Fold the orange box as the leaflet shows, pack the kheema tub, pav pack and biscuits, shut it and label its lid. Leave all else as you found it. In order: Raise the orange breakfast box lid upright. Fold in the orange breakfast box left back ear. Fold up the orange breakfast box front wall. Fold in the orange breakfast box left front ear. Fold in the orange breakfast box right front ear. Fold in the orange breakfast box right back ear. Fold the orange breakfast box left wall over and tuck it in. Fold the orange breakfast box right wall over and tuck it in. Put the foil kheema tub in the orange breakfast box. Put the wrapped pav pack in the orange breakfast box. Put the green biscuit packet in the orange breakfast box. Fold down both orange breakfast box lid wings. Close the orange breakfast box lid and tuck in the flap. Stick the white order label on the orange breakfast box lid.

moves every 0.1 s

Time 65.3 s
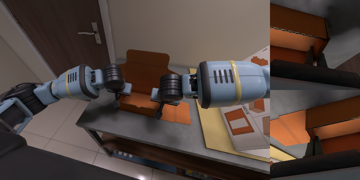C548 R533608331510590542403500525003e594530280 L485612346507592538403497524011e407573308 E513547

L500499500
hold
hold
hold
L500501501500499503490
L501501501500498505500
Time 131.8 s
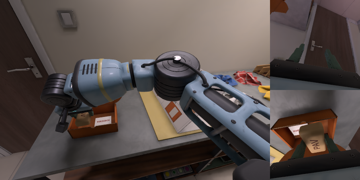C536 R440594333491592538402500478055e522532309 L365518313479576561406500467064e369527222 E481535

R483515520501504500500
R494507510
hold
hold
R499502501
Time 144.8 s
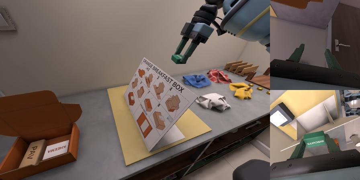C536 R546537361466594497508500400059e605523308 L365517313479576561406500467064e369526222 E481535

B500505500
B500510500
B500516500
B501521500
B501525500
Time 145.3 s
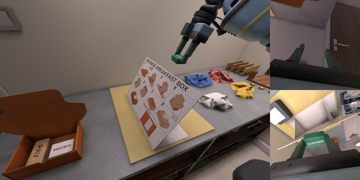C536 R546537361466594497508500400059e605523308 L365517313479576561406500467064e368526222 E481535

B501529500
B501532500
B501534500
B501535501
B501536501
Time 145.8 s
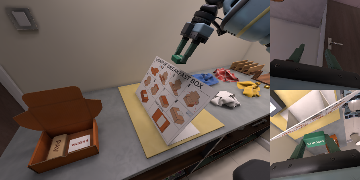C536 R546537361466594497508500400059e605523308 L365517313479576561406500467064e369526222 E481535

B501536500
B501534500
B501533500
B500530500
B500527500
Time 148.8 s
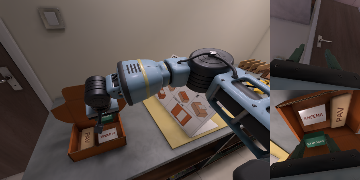C536 R466597331489594532406500467059e549531319 L365517313479576561406500467064e369526222 E481535

R501499500500500500500
hold
R499501501
R498509506
R497519509500501500500
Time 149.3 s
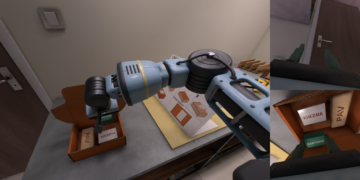C536 R466598332489594532406500467059e548532320 L365517313479576561406500467064e369526222 E481535

R498526507e494513501
R499530502e496513501
R500530501e497514501
R501529500
R500521500
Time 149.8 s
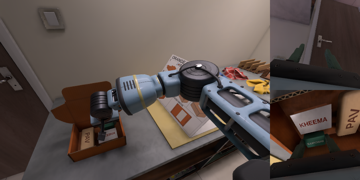C536 R465614334489594532405500468059e546541320 L365517313479576561406500467064e369526222 E481535

R500514499500500500508
R500506500
R500502500
hold
hold
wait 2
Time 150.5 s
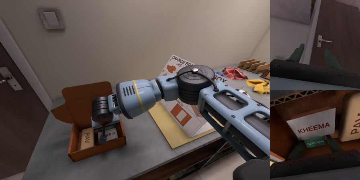C536 R465618334489594532405500468067e545543320 L365518313479576561406500467064e369526222 E481535

R500483500
R500465499
R501455496e505472498
R502452493500499500500
R501452488500496500500
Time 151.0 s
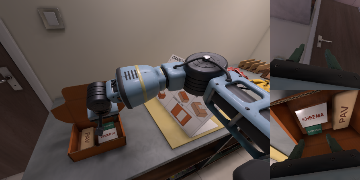C536 R466600332489594532405500467067e548532320 L365517313479576561406500467064e369526222 E481535

R497455484499491499497
R486456490498481498500
R477458499498474497500e489486494
R483475502499482498500e492489495
R494492501499493499500e496496498
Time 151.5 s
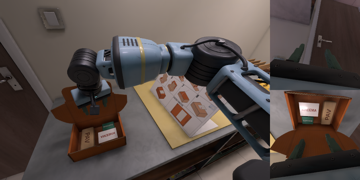C536 R459578328483595526420502440064e547524317 L365517313479576561406500467064e369526222 E481535

hold
hold
hold
hold
R500498500501500500500e500506502 L500497500
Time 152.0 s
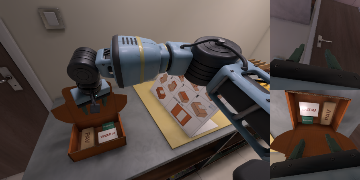C536 R459578329483595525421502439064e546524317 L365517313479576561406500467064e369526222 E481535

R500490500e500512504 L501489499e502501509
R500481500e499513503 L501480498501500500500e503499515
R500474501501501500500e498507501 L500474499e505492514
R500473500e496503498 L500471499e507487513
R500476499e497500497 L500475499500500501500e506485510
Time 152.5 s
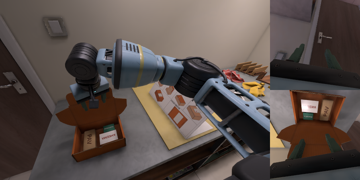C536 R458576332483595527420502440064e544538321 L365514316479575562405500467064e370533232 E481535

R500481500e498496496 L500481499e505487505
R500485500500500500500e498497495 L500484500e505489504
R499483500e497497493 L500482501e506486505
R500486500e496501491 L500486501e507488505
R500495500499500499500e496507490 L499496503499500499500e507495504
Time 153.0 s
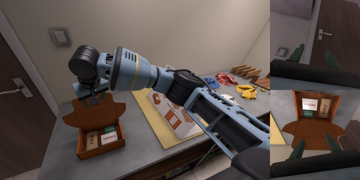C536 R455579338482595527420502440064e540549324 L362518322479575562405500468064e371538242 E481535

R500503501e496512494 L498504504e505502505
R500506501 L499506503499500500500
hold
hold
hold
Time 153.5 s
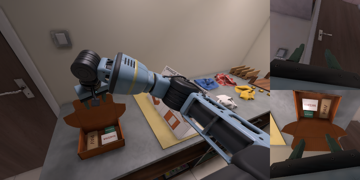C536 R455582340483595526420502440064e538554324 L362521324479576561405500467064e372540244 E481535

R512497503499487499497 L513520500499513500497e492511487
R523495507498473497496 L526542501499527500500e487527479
R529494509497469497497 L531549500499533500497e488533478
R529493509497469497500 L532548499499533500500
R529493509498469497497 L532548498499533500497
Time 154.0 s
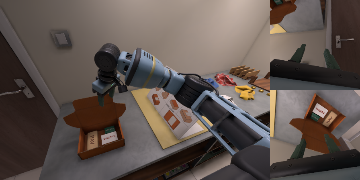C536 R468580344478597512458502409054e551554327 L376543324510577563401499517055e367553235 E481535

R529494508498469496500 L531548498499533500500
R530494508497469496497 L530549498498533500497
R530494509497469496500 L530549497498533500500
R528496509498469497497e516490501 L530549497499532500497
R524498510498470497500e514486500 L530548496499532500500
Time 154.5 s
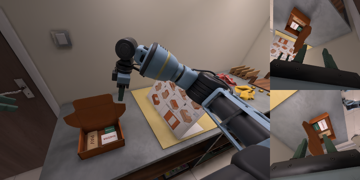C536 R483577349481598496516499401049e562552328 L392570323544578544429500571049e368568233 E481535

R515505515499479498497 L529547497498533500497
R505515519499488498500 L526546499498531500500
R495524522 L521541508499522500500
R490525522 L516534517500513500500
R493516514501500500500 L512528526
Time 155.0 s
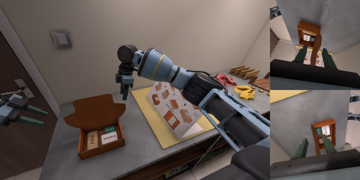C536 R483587359485598491532497405046e558553327 L404593327559579520465502594046e376576242 E481535

R497505505 L509523529
L505513519500500501500
L501504507
hold
hold
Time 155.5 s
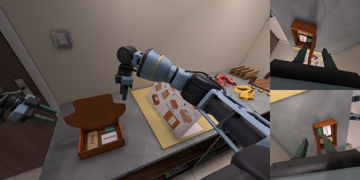C536 R483587359485599492532497405046e557553327 L406598334558579520465502594046e381577250 E481535

hold
hold
R498513499500501500495 L509511503500501499495
R495526498 L517522506499503499500
R495530499499501500496 L518525507499503500496
R496525499 L516520506500502500496
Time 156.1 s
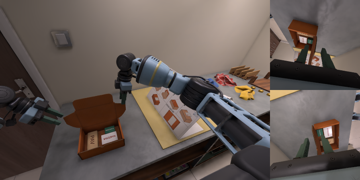C536 R482596359485598492530497405037e557558327 L412605336559579518468503595039e384580251 E481535

R496523498500500500496 L515519504500500500496
R496521497 L513517504500500500496
R498513499500500500496 L507510503500500500496
L503504501500500500496
R500500500500500500496 L500499500500500500496
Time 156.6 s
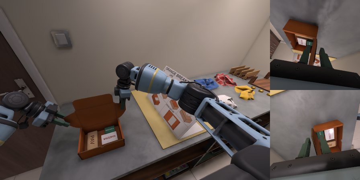C536 R480605358485598491530496405029e556562326 L417612337559579517468503595029e386584252 E481535

R500499500 L500499499500500500496
R500500500500500500496 L500500500500500500496
L500500500500500500496
R500500500500500500496 L500500500500500500496
Re502496501 L500499500500500500496
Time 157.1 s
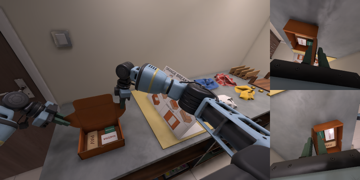C536 R480605358485598491530496405017e556562326 L417612337559579517468503595019e386584252 E481535

R500499500500500500496 L500500500500500500496
L500500500501500500496
R500500500500500500497 L500500500501500500496
L500500500500500500497
R500500500500500500497 L500500500500500500497
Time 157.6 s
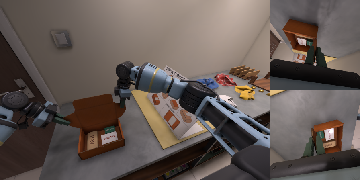C536 R480604358485598492530497405009e557561327 L417612337559579518468503595010e386584252 E481535

R500500500
R500500500500500500497 L500500500500500500497
hold
hold
R500500499500502500500 L500499499500498500500
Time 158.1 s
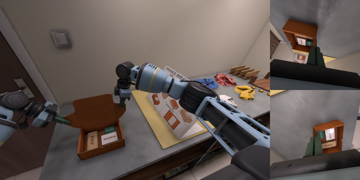C536 R480604358485598492530497405002e557561327 L417612337559579518468503595003e386584252 E481535

R500500496500511500500 L503499496500488500500
R501500493500521499505 L505499492500477501505e486510472
R500500490500525499500 L507500489500473501500e485510468
R500500490500527499500 L508500490500472501500
R498501489500529500500 L510501491500470500500
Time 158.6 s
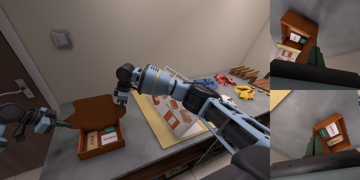C536 R481604355484599498494497400002e561563327 L419612333547580539434502575003e380589239 E481535

R497500489501531500500 L511500492501469500500
R496500489501532500500 L512500492501469500500
R496501488501532501500 L513500492501469500500
R495501488502532501500 L514501494502468500500
R494501489503532502500 L515502496504468500500
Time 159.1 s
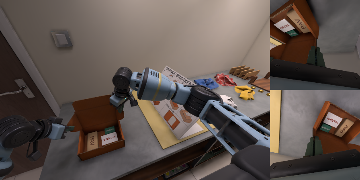C536 R479605349486598511439500421002e561565326 L425612329515579560403500524003e381595233 E481535

R493502489504531503500e496503500 L515502497506469500500
R493503488506530505500e496504500 L515503496507471500500
R494504487508529506500e496507498 L514504496510472499500
R494505487509527508500 L514506496512474499500
R495507487511523509500 L513507496513478500500
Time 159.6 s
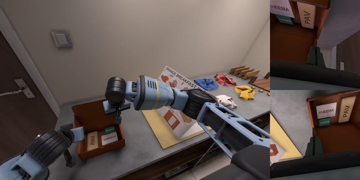C536 R476606343488595530406499466002e559568325 L432614327478568570405501469003e395607238 E481535

R497509487513518508500 L511509495515482501500
R500510487516510508500 L508510494517489503500
R502512487518504507505 L506512493519496505500
R503513488518500506500 L504513493518500506500e496510475
R503514489518499505500e505511497 L502513493517501507500e494506477
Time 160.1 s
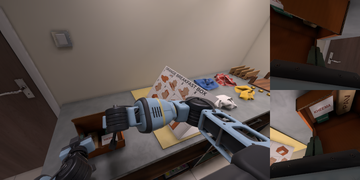C536 R477611336482579559402492482002e561576323 L436619323460541582412509453003e401616230 E481535

R503514491517498504500 L502513494516502508500
R502512492516497504500 L502512495515503507500
R501508494510498502500 L502509497509502505500
hold
hold
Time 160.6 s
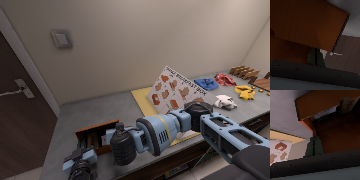C536 R478616333477562575403491478002e563580322 L436623321460519590410510457003e400618222 E481535

hold
R499498499499499500514
R499495498498499499515
R503488490
R509482481500500500504e499494503
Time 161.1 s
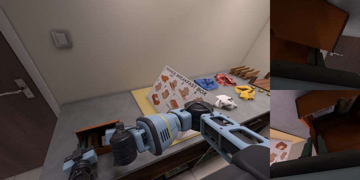C536 R479612330477564573403491477022e563579322 L436623321460519590410510458003e400618222 E481535

R519480481
R526481487500499499507
R524478497498492495500
R518475505495484490507
R508470510493476486500e532460505
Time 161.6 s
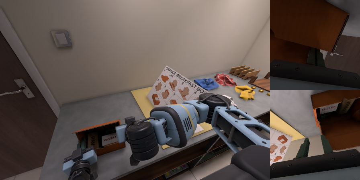C536 R490600327471569566408499461036e574571324 L436623321460518590410510458003e400618222 E481535

R499467512492471483507e525456504
R494465513492469482500e516459503
R492467512492468482508e507464502
R484475507492468482500
R474484502492468482510
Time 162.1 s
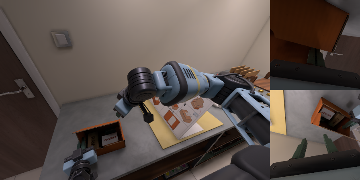C536 R484584332467588535449515416057e579551326 L436623321460518590410509458003e399618222 E481535

R463495496491468482500
R457501493492468482509
R454504492492468481500
R455503493492469482510
R458502494493471484500
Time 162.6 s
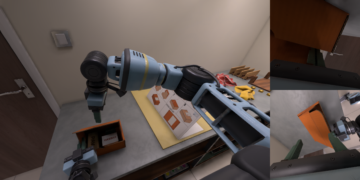C536 R461584328488599506510507401080e548545326 L436623321460518590410509458003e400618222 E481535

R462501496494472485500
R474501497496480489500
R489500499
R499500502500499499500
hold
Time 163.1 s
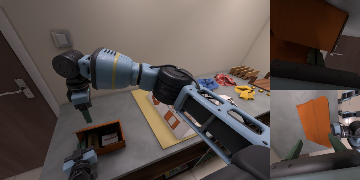C536 R452584327501600499533499406080e528542320 L436623321460518590410509458003e400618222 E481535

hold
hold
hold
R502511499
R503521497500501500500
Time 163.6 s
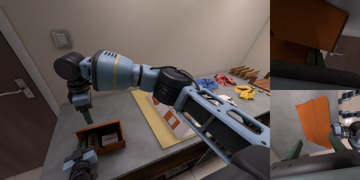C536 R452587327501600499533499406080e528543320 L436623321460518590410509458003e400618222 E481535

R504524493e508511504
R504522490500501500500
R504521489
R504524491
R503526495
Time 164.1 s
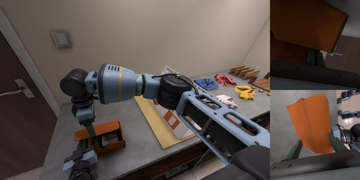C536 R455599321501600498532498405081e531550322 L436624321460518590410509458003e400618222 E481535

R501526499501500500494
R499526504
R498525509502501500481
R497522512
R496518513501500501500 L500499499500500500505
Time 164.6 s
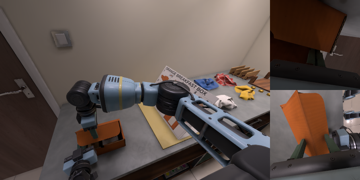C536 R454610323500600499532499405057e531556321 L436624321460519590410509458003e400618222 E481535

R498514509
L500498500501500500500
R500506502500500499497
R500505501500500499509
R501504500
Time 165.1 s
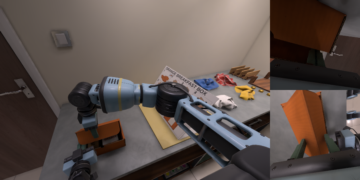C536 R453612325500600500532500405057e531557321 L436624321460519590410509458003e400618222 E481535

hold
hold
R500503501500501500496
R500503502500501500493
hold
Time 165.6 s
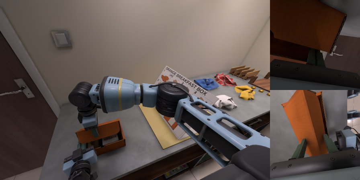C536 R453612325500600500531500405052e531557321 L436624321460519590410509458003e400618222 E481535

R500503501 L500499500501500500510
L500499500501500500506
L500500500500500500500
R500504500
L501501500500500500509
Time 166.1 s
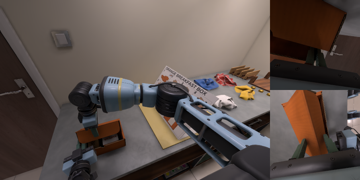C536 R453612326500600500531500405052e531557321 L436623321460519590410509458007e400618222 E481535

hold
hold
hold
L501500499
L506499487501499500500
L510497474503499501505e501504486
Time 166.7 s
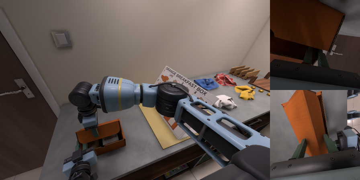C536 R453612325500600500531500405052e531557321 L437623319459518590410509457017e400618220 E481535

L508497466503499501500e497502480
L500497464503499501503e493500476
L491497463e486495471
L486497464e481490471
L489497478
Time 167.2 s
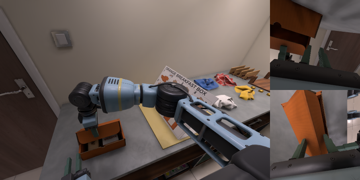C536 R453612326500600500531500405052e531557321 L436621299459514590410510457024e394617207 E481535

L496500493
hold
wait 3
L499500501
hold
hold
